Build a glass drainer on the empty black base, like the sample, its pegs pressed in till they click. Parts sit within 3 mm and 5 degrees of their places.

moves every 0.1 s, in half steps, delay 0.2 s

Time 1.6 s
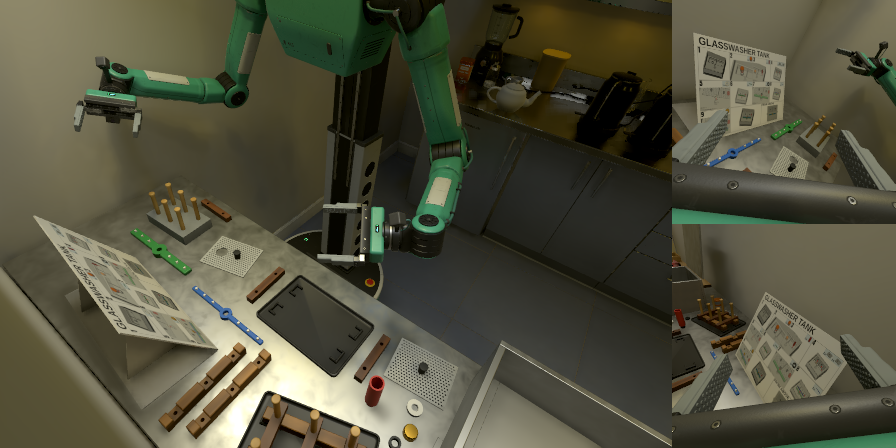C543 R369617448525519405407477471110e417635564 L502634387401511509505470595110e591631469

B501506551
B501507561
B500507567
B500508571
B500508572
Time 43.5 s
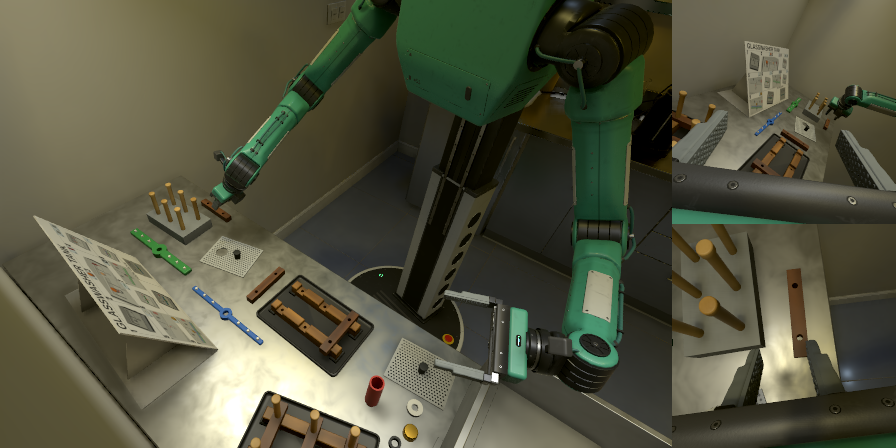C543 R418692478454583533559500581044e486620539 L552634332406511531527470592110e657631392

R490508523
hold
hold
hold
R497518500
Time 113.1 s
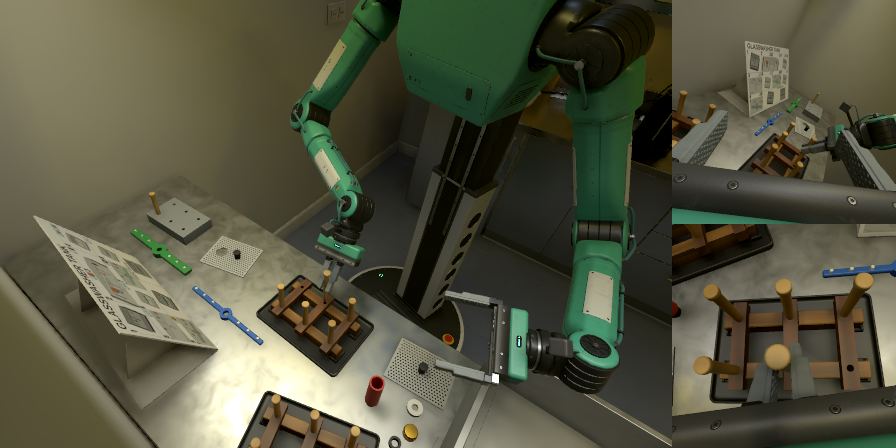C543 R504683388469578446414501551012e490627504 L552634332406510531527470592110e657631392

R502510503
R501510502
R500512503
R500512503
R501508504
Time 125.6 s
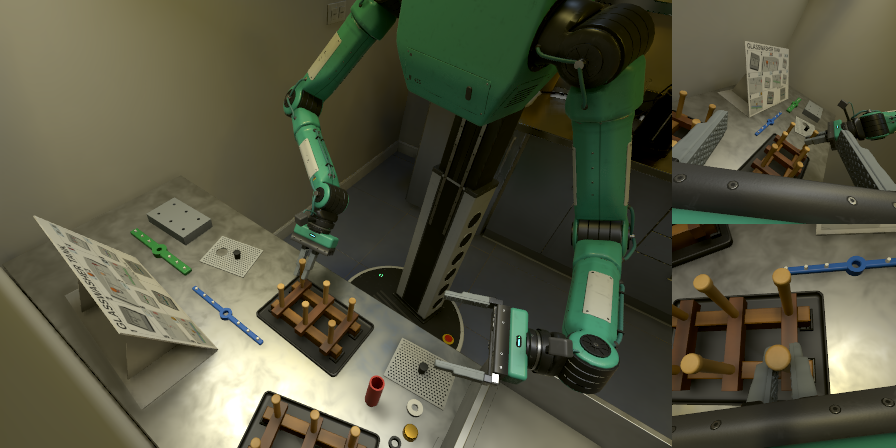C543 R488687400468578446414500551012e484623517 L552634332406510531527470592110e657631392

R500510503
R501522504
R502528503
R501532502
R501536504
R501540504
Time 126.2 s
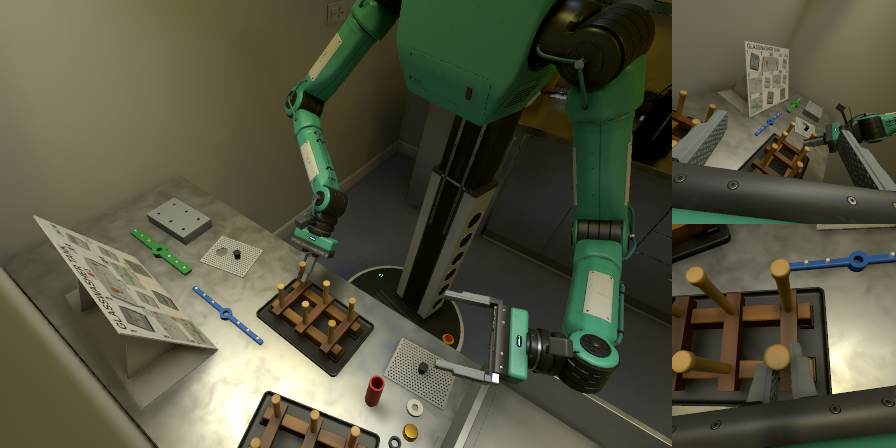C543 R488691400468577445414500551012e485624516 L552634332406510531527470592110e656631392

R501528504
R501524504
R501516504
R501508504
R501506504
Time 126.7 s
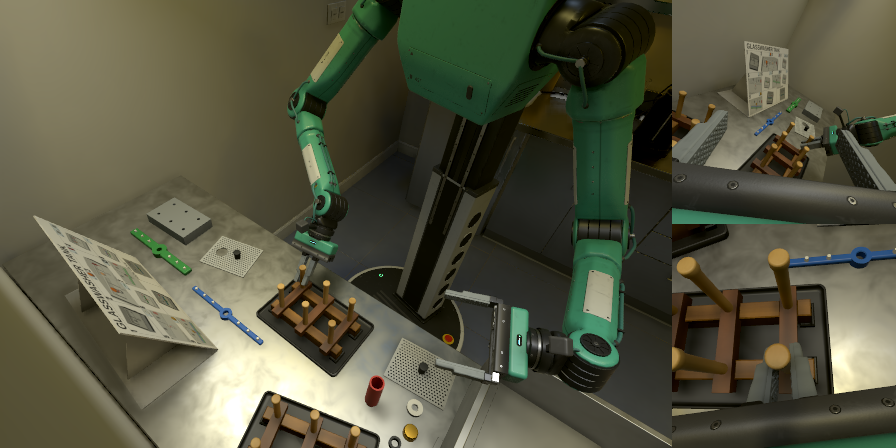C543 R488693400467576444414500551012e486625516 L552634333406510531527470592110e656631392

hold
hold
hold
R501506504502500499538
hold
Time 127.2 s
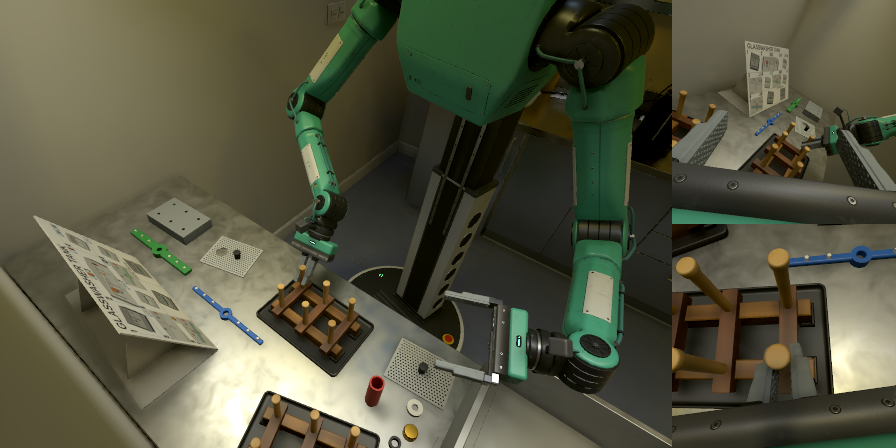C543 R488693400468577445414500551012e486624516 L552634332406510531527470592110e657631392

hold
hold
R501494502
R500470503
R500442503
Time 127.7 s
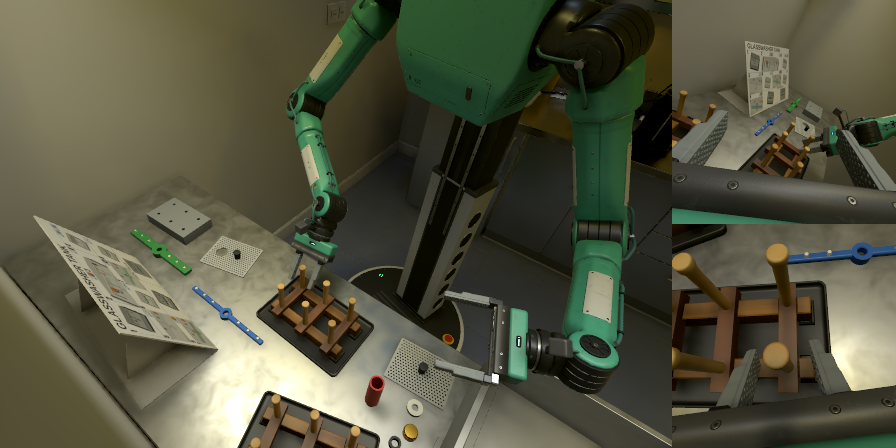C543 R488694400468578445414500551050e486624516 L552634332406511531527470592110e657631392

R500418503e479486509
R503408508
R514424530
R525446554
R533464571
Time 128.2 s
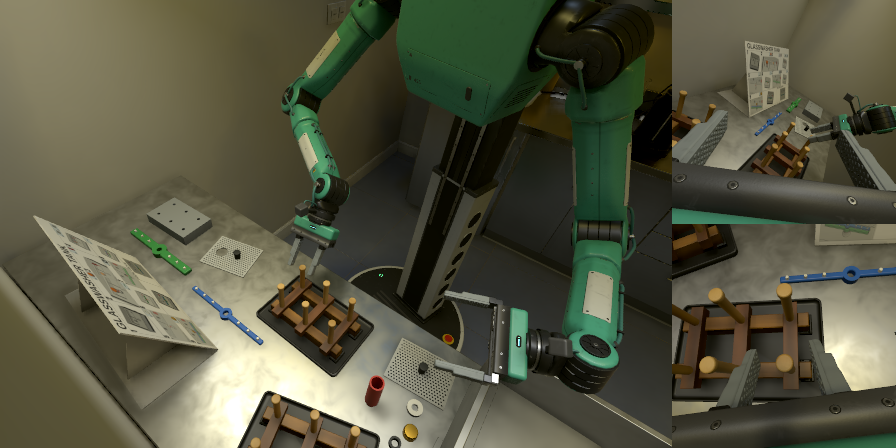C543 R489676401468577445414500551050e480620520 L552634332406510531527470592110e657631392

R535472577
R536476581
R536476581
R535476577
R534480572
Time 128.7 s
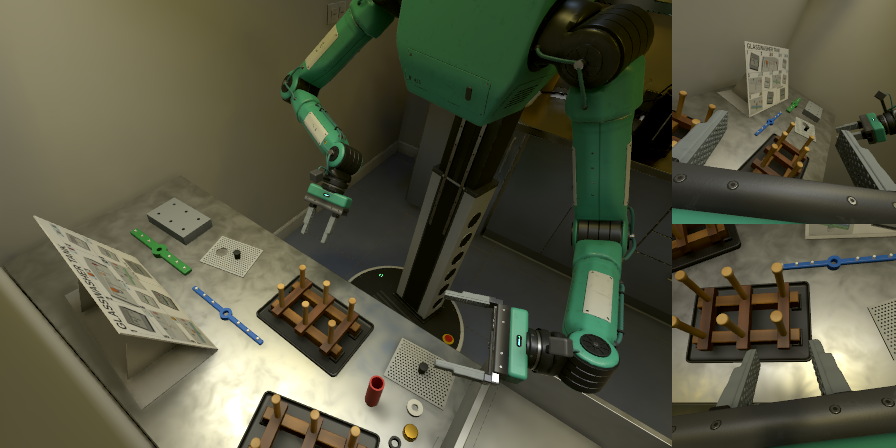C543 R499666423468577445414500551050e481617538 L552634332406510531527470592110e657631392

R527484557
R518488539
R509494521
hold
hold
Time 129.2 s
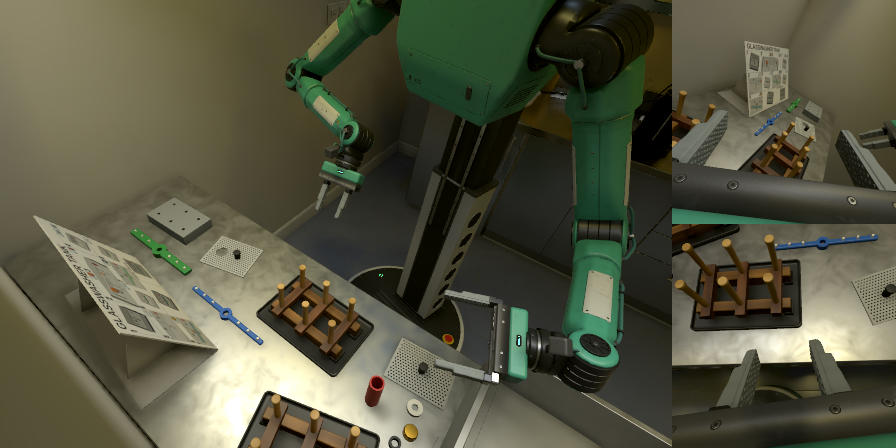C543 R505662436468577445414500551050e482613549 L552634332406510531527470592110e656631392

hold
hold
hold
R501500502
hold
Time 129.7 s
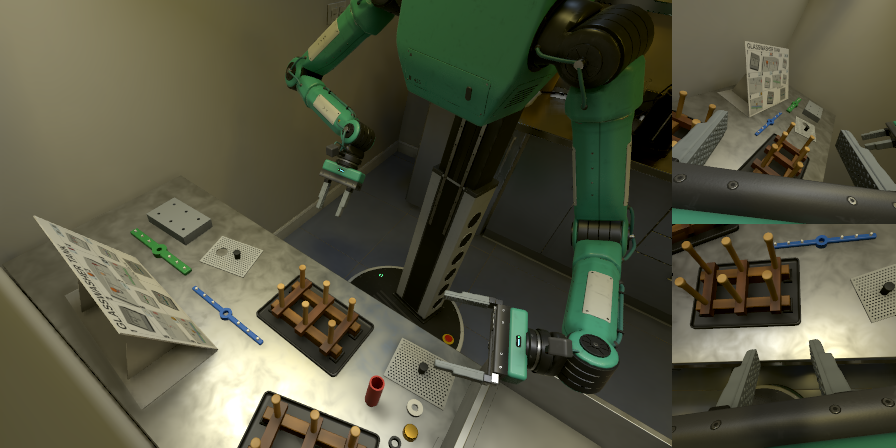C543 R505662436468578446414500551050e482613549 L552634332406511531527470592110e656631392

hold
hold
hold
hold
hold
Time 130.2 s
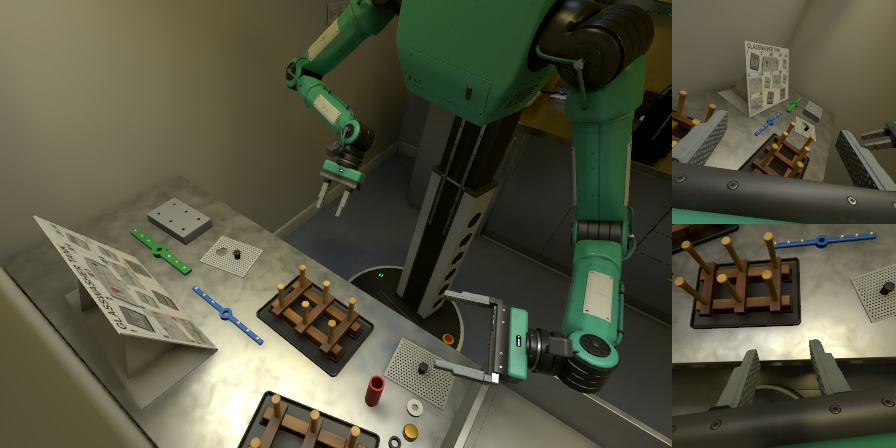C543 R505662436468578446414500551050e482613549 L552634332406511531527470592110e656631392

done
